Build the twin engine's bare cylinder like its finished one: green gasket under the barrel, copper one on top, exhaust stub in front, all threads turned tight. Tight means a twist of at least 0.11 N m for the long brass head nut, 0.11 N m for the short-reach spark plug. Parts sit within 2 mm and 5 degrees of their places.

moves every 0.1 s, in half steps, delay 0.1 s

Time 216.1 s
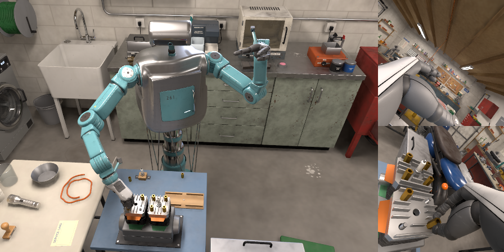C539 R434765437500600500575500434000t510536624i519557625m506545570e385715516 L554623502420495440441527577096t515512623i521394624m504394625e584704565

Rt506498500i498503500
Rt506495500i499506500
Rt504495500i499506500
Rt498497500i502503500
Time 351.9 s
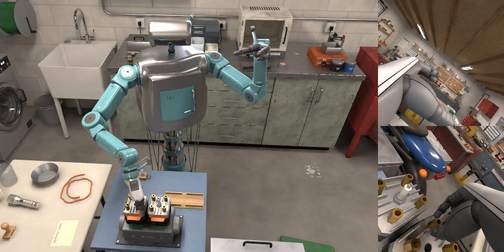C539 R447765436500600500528501404008t513531624i517563625m506544573e390714512 L554623502420495440441527577096t515512623i521394624m504394625e584704565

Rt501504500i499499500
Ri500496500
Rt500502500
Rt500499500i500495500
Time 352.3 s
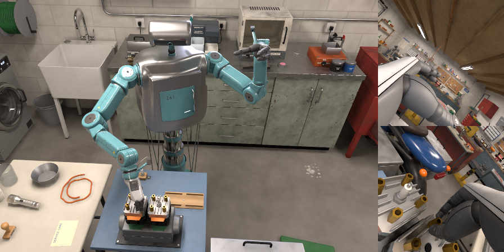C539 R447765436500600500528501404005t515533625i516561625m506544574e390714512 L554623502420495440441527577096t515512623i521394624m504394625e584704565

Rt501504499i501497499
Rt501511497i501492497m500500498
Rt502517495i502487495m500500497
Rt501517494i502486495m500500497
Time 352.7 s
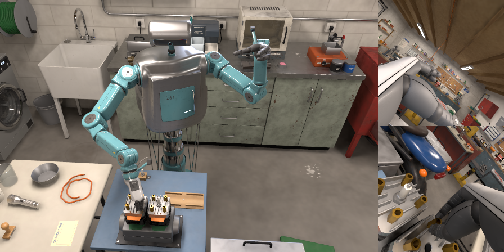C539 R447765436500600500528501404003t515534624i516559625m507544573e390714512 L554623502420495440441527577096t515512623i521394624m504394625e584704565

Rm500500497
Rm500500497
Rt502515495m500500497
Rm500500497
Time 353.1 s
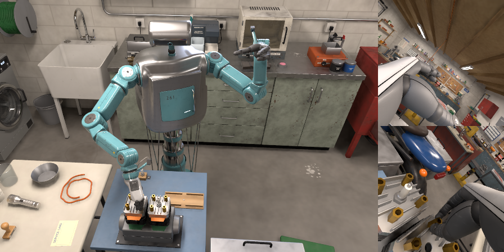C539 R447765436500600500528501404002t514535624i516559625m507544569e390714513 L554623502420495440441527577096t515512623i521394624m504394625e584704565

hold
Rm500500497
hold
Rm500500497
hold
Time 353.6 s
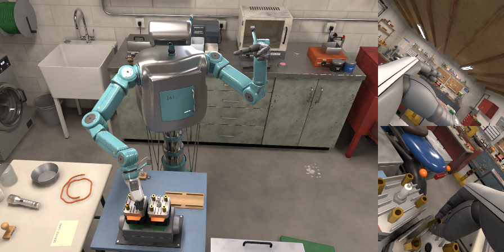C539 R447765436500600500528501404002t514534624i516559625m507544564e390714513 L554623502420495440441527577096t515512623i521394624m504394625e584704565

hold
Rt503516495m500501498
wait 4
Rt501508497i501492497m500500501
Rt500496500i500504500m500500502
Rt499496500i502505500m500500503
Rt495498500i505503500
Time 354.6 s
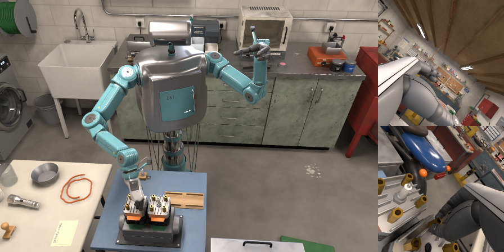C539 R447765436500600500528500404006t514532624i516560625m507545564e390714512 L554623502420495440441527577096t515512623i521394624m504394625e584704565

Rt491502500i509499500m500499502
Rt489505500i509495500m500499502
Rt493506500i506494500
Rt501509500i500492499m500500502
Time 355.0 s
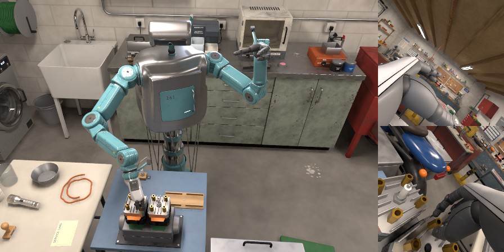C539 R447765436500600500528500404003t504534624i526559625m507544567e390714512 L554623502420495440441527577096t515512623i521394624m504394625e584704565

Rt509513498i495487496
Rt513515497i494485495
Rt514509498i496491497
hold
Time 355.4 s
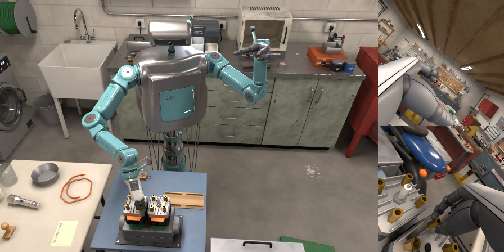C539 R447765436500600500528501404000t506539624i524553625m507544568e390714512 L554623502420495440441527577096t515512623i521394624m504394625e584704565

Rt513510497i496490495
Rt512512496m500500501
Rt512514495
Rt512516494i498487494
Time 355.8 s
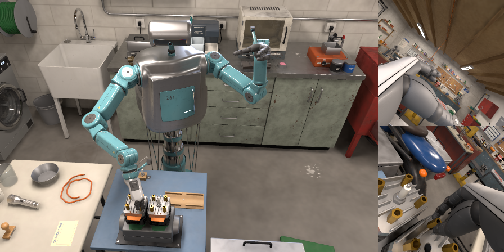C539 R447765436500600500528500404000t508536625i521555625m507544569e390714512 L554623502420495440441527577096t515512623i521394624m504394625e584704565

Ri498487494
Rt511517494i498486494
hold
Rt504499499i498502500
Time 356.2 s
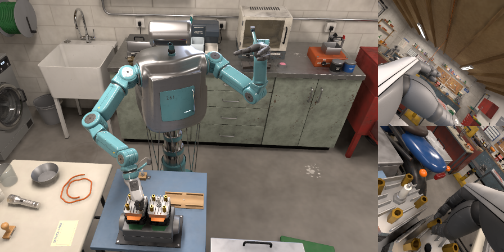C539 R447765436500600500528500404002t512535625i517557625m507544569e390714512 L554623502420495440441527577096t515512623i521394624m504394625e584704565

Rt503496499i499505500
R500500500i499505500
Rt497498500i503503500
Rt492500500i508500500
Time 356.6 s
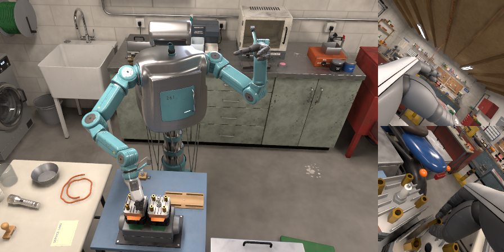C539 R447765436500600501528501404008t515531624i515562625m507545569e390714512 L554623502420495440441527577096t515512623i521394624m504394625e584704565

Rt488504500i511496500
Rt490506500i509494500
Rt497508500i503491499
Rt506512499i496487496
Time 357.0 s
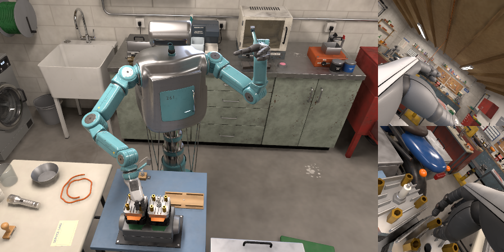C539 R447765436500600500528500404003t503535624i528560626m507545569e390714512 L554623502420495440441527577096t515512623i521394624m504394625e584704565

Rt512515497i492483494
Rt514509499i494488496
Ri496491497
Rt513510497i497491496
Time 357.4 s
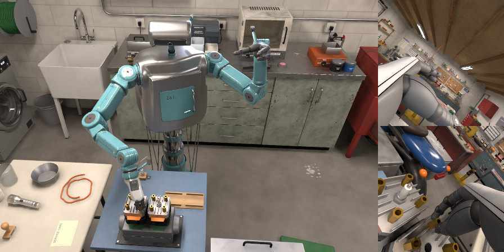C539 R447765436500600500528500404000t507538625i523554625m507544569e390714512 L554623502420495440441527577096t515512623i521394624m504394625e584704565

Rt512512496
Rt511514495i497488494
Rt511515494
Rt511516494i498486494
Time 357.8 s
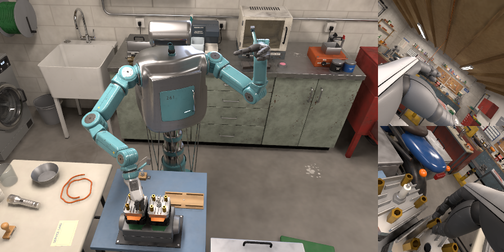C539 R447765436500600500528500404000t510535625i520556625m507545569e390714512 L554623502420495440441527577096t515512623i521394624m504394625e584704565

Rt510517493
Rt509518493
Rt501498500i498503500
Rt499494501i498507501
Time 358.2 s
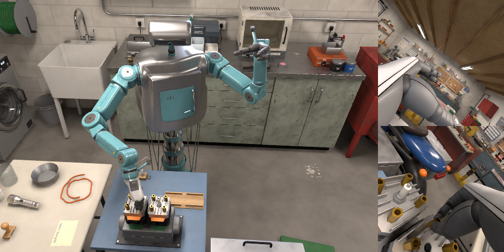C539 R447765436500600500528501404000t517538624i517555624m507545569e390714512 L554623502420495440441527577096t515512623i521394624m504394625e584704565

Rt499493500i498508500
Rt498495500i501505500
Rt493498500i505502500
Rt489503500i510497500
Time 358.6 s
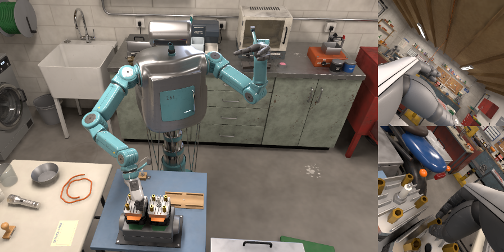C539 R447765436500600500528501404008t515531624i517563625m507545569e390714512 L554623502420495440441527577096t515512623i521394624m504394625e584704565

Rt488506500i510495500
Rt494507500i506493500
Rt503510499i499491498
Rt510513498i494486496
